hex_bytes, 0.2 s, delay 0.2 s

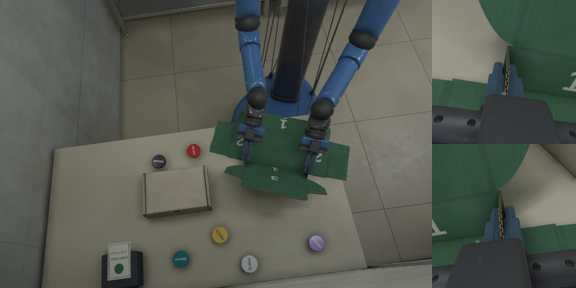R 40 1110 418, -20 57 -80, -97 0 24, 6. L 263 1110 363, -20 57 -80, -97 0 24, 6. Base. Camera 1159, -6 92 39, 100 7 0

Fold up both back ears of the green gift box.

83A7FE87280D53380792183D7FD8717FA53680C921800800800
